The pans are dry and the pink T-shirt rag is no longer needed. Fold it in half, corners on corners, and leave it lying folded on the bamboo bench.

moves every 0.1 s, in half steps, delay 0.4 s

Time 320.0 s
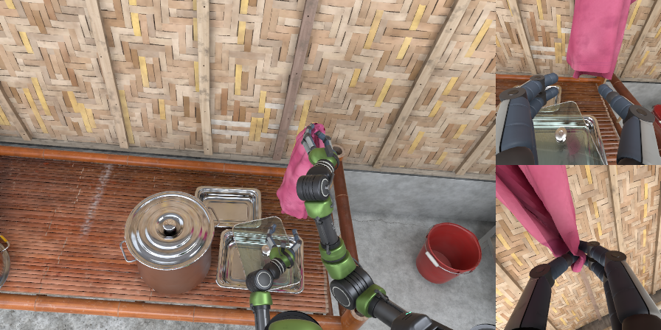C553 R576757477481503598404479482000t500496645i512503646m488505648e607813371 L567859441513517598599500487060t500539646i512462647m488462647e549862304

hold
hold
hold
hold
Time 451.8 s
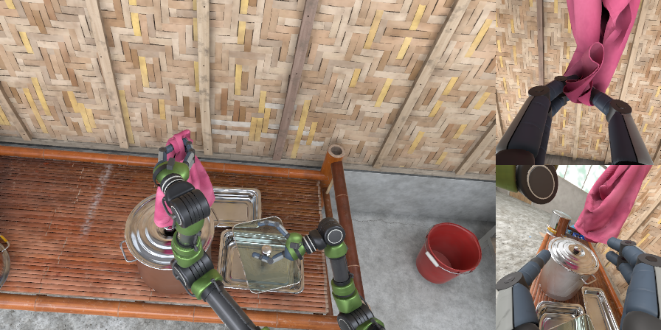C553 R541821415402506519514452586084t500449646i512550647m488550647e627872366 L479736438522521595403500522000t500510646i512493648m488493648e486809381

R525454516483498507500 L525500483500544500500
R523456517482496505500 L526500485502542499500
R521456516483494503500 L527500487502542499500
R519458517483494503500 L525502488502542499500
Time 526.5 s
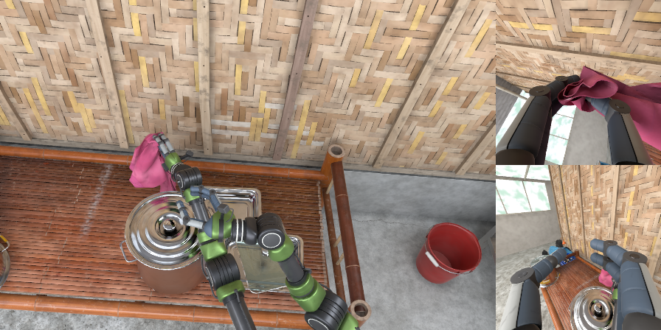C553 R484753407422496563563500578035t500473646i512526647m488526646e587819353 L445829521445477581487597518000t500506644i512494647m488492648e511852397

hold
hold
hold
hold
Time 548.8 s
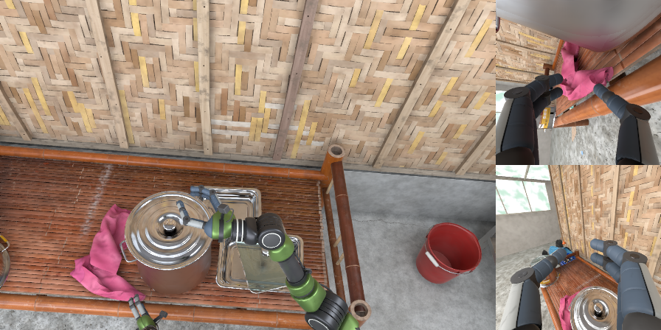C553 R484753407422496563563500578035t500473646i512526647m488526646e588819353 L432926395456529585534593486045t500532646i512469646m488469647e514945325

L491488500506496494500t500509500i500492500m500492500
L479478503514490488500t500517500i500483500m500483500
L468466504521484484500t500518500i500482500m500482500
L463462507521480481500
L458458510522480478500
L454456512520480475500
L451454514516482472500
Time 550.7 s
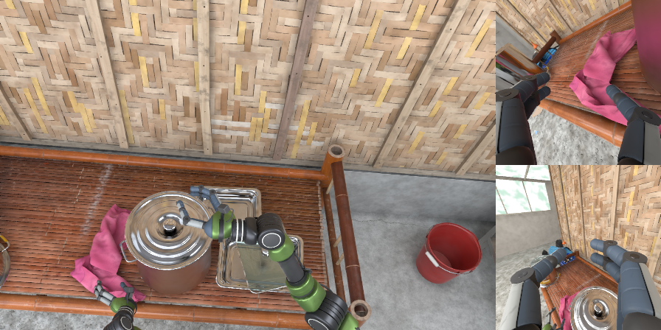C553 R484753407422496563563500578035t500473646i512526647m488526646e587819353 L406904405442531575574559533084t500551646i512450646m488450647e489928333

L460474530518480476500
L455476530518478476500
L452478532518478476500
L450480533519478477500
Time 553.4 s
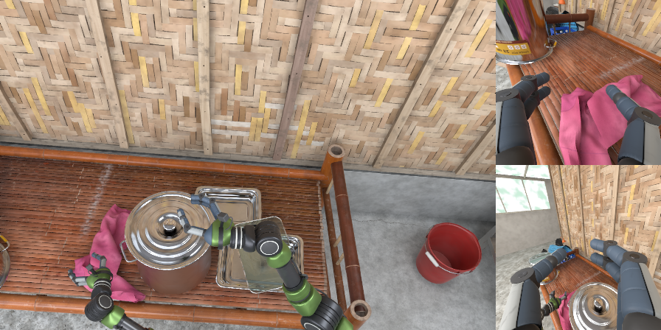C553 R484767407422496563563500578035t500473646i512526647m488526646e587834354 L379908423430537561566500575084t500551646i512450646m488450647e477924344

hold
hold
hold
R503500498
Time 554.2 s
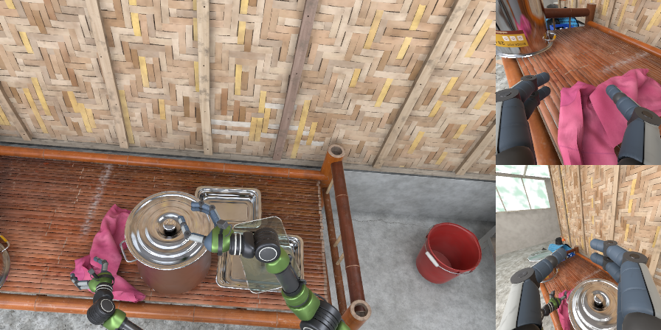C553 R484773407422496563563500578035t500473646i512526647m488526646e587839353 L379913423430537561566500575084t500551646i512450646m488450647e477930344

L490512487489494485500t500499500i500501500m500501500
L491512489489494485500t500489498i500508499m500508499
L494512490488496484500t500495500i500505500m500505500
L495514491487496485500m500505500
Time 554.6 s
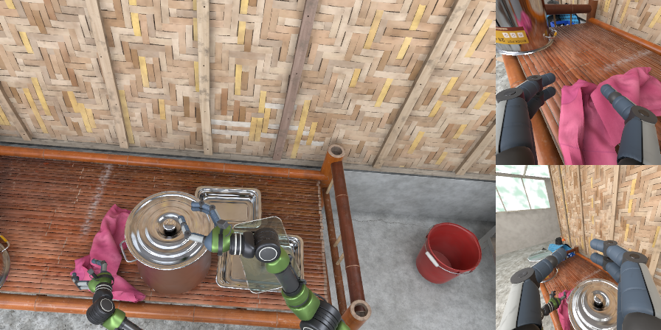C553 R484773407422496563563500578035t500473646i512526647m488526646e587839353 L378915422431542558564500576061t500540646i512462646m488461647e476929344

L495512491487496485500t500492499i500506500m500506500
L494514494488494486500t500499500i500501500m500501500
L495512496489494485500t500501500
L495512496489494485500
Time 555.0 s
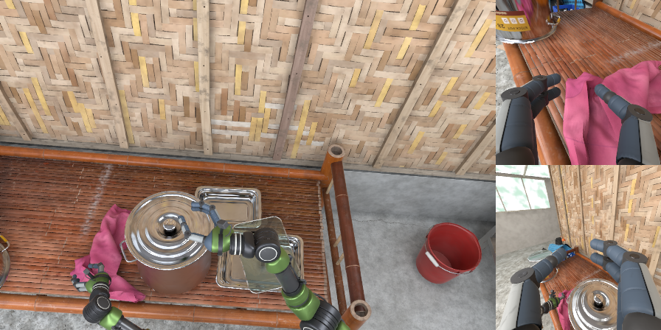C553 R484773407422496563563500578035t500473646i512526647m488526646e587839353 L376918420434554552562499578049t500533645i512467646m488467646e474925345

L497512495488496484500
L497512495488496484500
L497518495487496485500
L496526498489496485500
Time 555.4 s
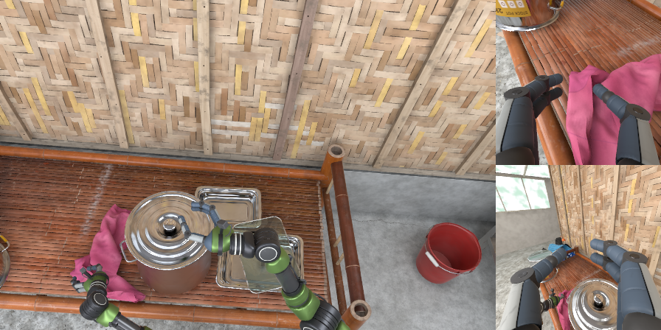C553 R484773407422496563563500578035t500473646i512526647m488526646e587839353 L376921420437562547560499580046t500532645i512469646m488468646e472921346

L497538499490496487500
L497546499491496489500
L498552501492498491500
L498552501492498491500
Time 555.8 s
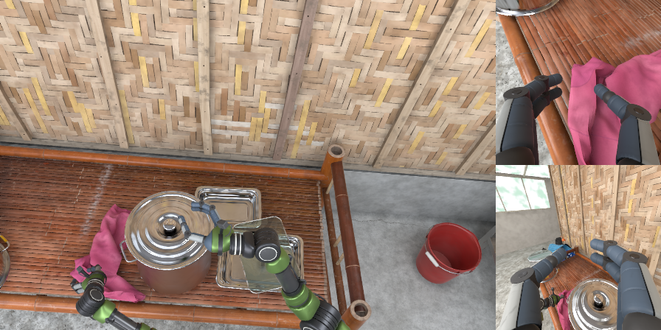C553 R485773407422496563563500578035t500473646i512526647m488526646e587839353 L375926419443572540557500582047t500533645i512468646m488468646e470916348

L501550502495498491500
L501536502496498493500
hold
hold
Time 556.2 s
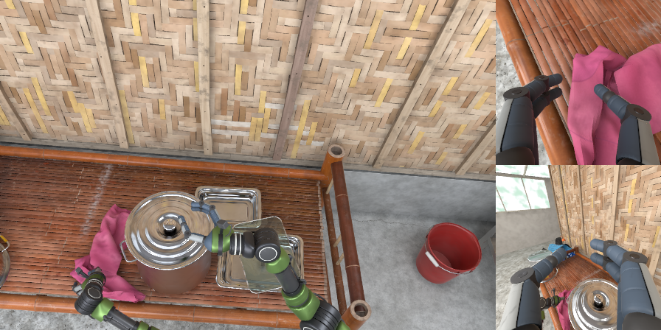C553 R484773407422496563563500578035t500473646i512526647m488526646e587839353 L374934419447576536556500583047t500533645i512468646m488468646e470913349

hold
hold
hold
hold
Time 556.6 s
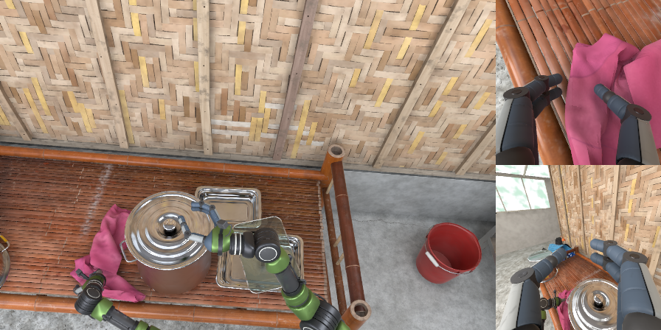C553 R484773407422496563563500578035t500473646i512526647m488526646e587839353 L374939420449579534555500583047t500533645i512468646m488468646e469912349

L502500499
L502502499
L502504499
L502504499
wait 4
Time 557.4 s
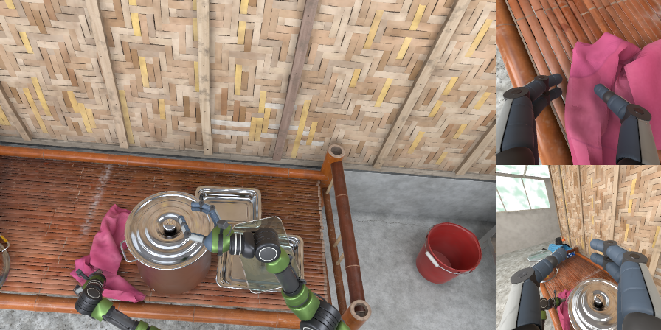C553 R484773407422496563563500578035t500473646i512526647m488526646e587839353 L374940420449579534555500583047t500533645i512468646m488468646e469913349

L503500501t500495500i500505500m500505500
L505504501
L507504505m500505500
L507504505t500495500i500504500m500505500
L507504508i500504500
L507504508t500496500i500504500m500505500
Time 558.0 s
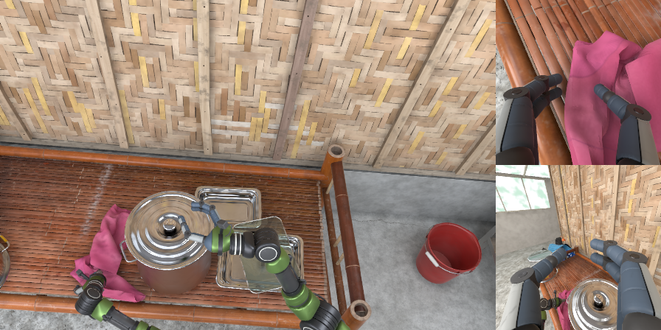C553 R485773407422496563563500578035t500473646i512526647m488526646e587839353 L374940420449579534555500583041t500529645i512472646m488471646e470913349

L507504508t500496500i500504500m500505500
L508504507t500496500i500504500
L508504507t500496500i500504500m500505500
L508504507t500496500i500504500m500501500
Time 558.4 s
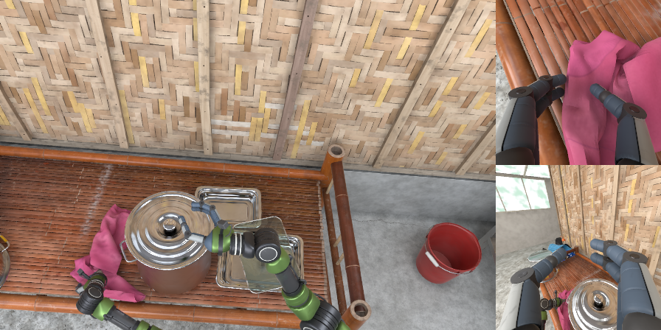C553 R485773407422496563563500578035t500473646i512526647m488526646e587839353 L375940421448578534555500583033t500525645i512476646m488472647e470913350

L508504507t500496500i500504500
L507504508t500496500i500504500
L507504508t500496500i500504500m500501499
L507504508t500496500i500504500m500501500
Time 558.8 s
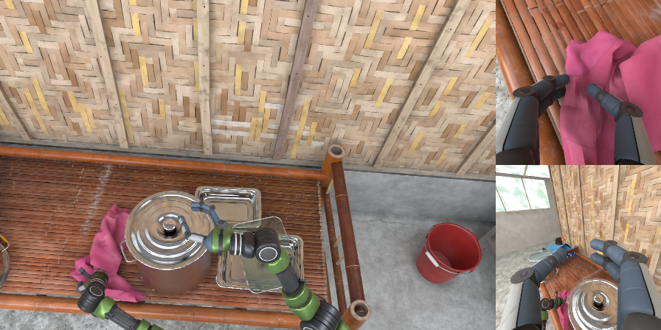C553 R485773407422496563563500578035t500473646i512526647m488526646e587839353 L376940422448578534556501583026t500520645i512480646m488473647e471914350

L508504507t500496500i500504500
L508504507t500496500i500504500m500500501
Lt500496500i500504500m500501500
Lt500496500i500504500
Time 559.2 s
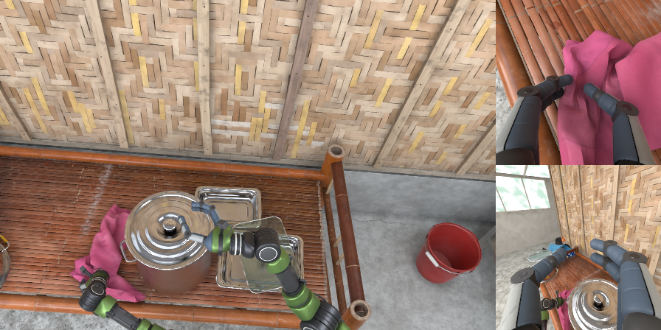C553 R485773407422496563563500578035t500473646i512526647m488526646e587839353 L376940423448578534555501583020t500515645i512485646m488470646e471914351

Lt500496500i500505500m500501499
Lt500496500i500505500
Lt500495500i500505500m500501500
Lt500495500i500505500m500500501
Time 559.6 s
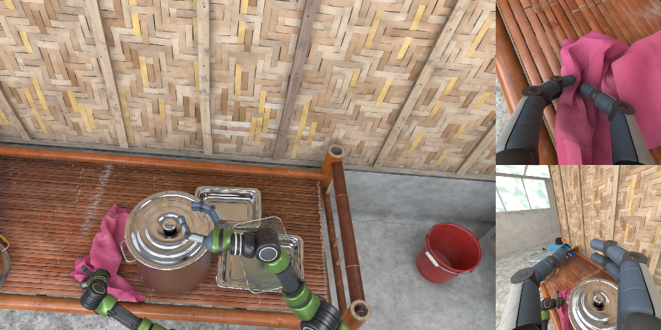C553 R485773407422496563563500578035t500473646i512526647m488526646e587839353 L377940424448578534555501583014t500510645i512489646m488468647e471914351

L504504500t500495500i500506499
Lt500495499i500508499
Lt500492496i500508497m500506499
Lt500481490i500517492m500516497
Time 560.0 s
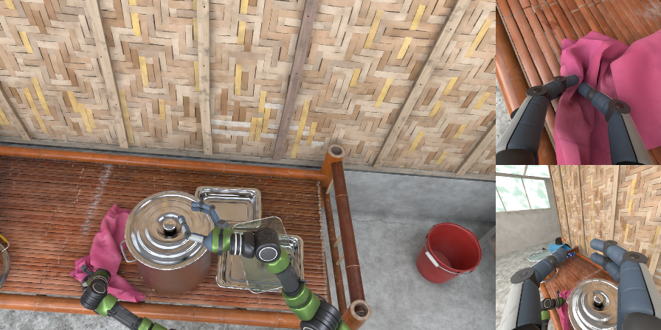C553 R485773407422496563563500578035t500473646i512526647m488526646e587839353 L377940424448578534556500583009t500506647i512492648m488466647e471914351

Lt500472482i500525486m500524493
Lt500472480i500527484m500523493
L502498499t500473482i500529484
L502492499i500530484m500509498
L502490499t500476484m500508498
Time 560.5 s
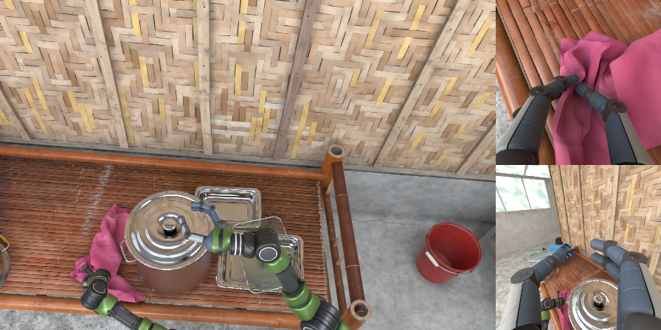C553 R484773407422496563563500578035t500473646i512526647m488526646e587839353 L377941424449579534556500583000t500500644i512491649m488482643e471914351

L502490499t500481489i500525488m500504500
L502492499t500486493i500521491m500499501
L502492499t500489494i500519492m500497501
Lm500499500
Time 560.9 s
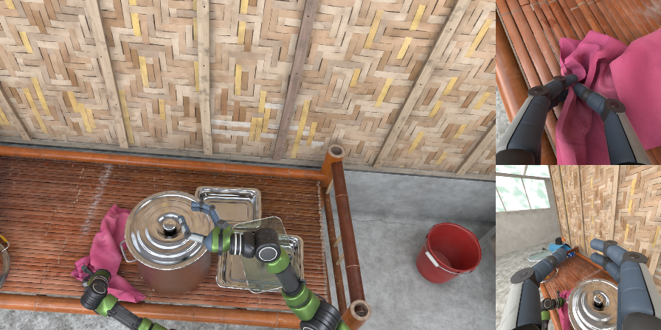C553 R485773407422496563563500578035t500473646i512526647m488526646e587839353 L378941424449579534556500583000t500500644i512491649m488484643e471914351

L502492499
Lm500501500
L501492497
hold
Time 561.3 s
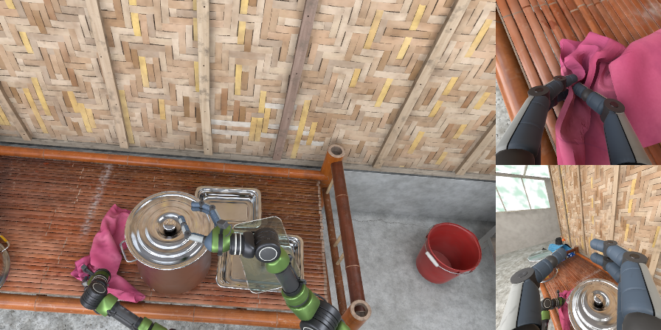C553 R484773407422496563563500578035t500473646i512526647m488526646e587839353 L378940425449579534555500583000t500499644i512490649m488481644e471914352

L501492497
hold
L502492499
hold
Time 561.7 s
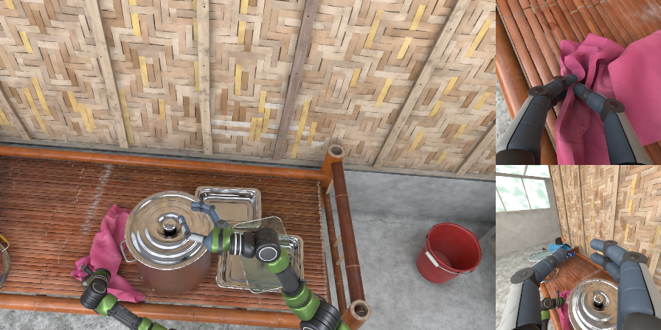C553 R484773407422496563563500578035t500473646i512526647m488526646e587839353 L377939424449579534555500583000t500499644i512490649m488481644e471914352

hold
hold
L497490499502500503500
L495482499503500505500
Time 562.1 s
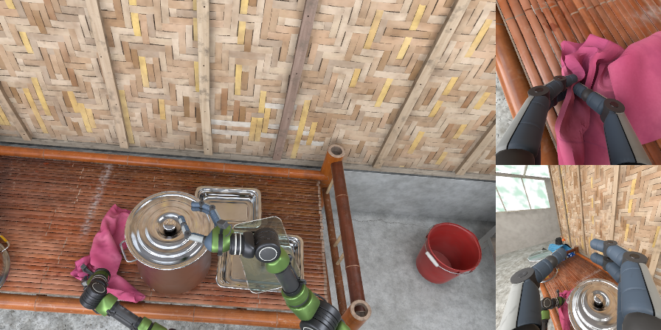C553 R484773407422496563563500578035t500473646i512526647m488526646e587839353 L377939424449579534555500583000t500499644i512490649m488481644e471914352

L492474498504498507500
L492472498504498507500
L492472498504498507500
L492474498507498508500
L492474498507500508500
